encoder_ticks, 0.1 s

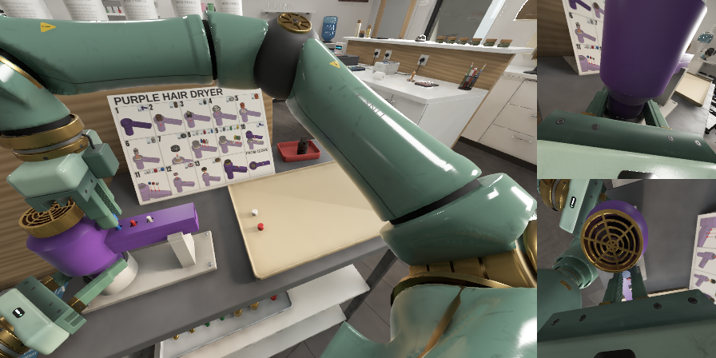R joints 130 10 -98 84 -99 109 -32, 510 -4 173, -1 0 -100, 93 -36 -1, 15. L joints 42 41 -42 115 102 -29 145, 532 43 66, 40 -91 -8, -92 -40 0, 53. Torso joints 205. Base. Head -42 39. Camera 191 -57 409, 58 -52 -62, -67 -75 0
3527,2164,927,2998,920,3285,1678,15,2530,2517,1570,3353,3205,1714,3694,53,205,0,0,2048,1572,2488

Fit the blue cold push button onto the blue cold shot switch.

3524,2166,927,3002,918,3281,1682,7,2532,2518,1568,3351,3203,1710,3696,44,205,0,0,2048,1574,2488
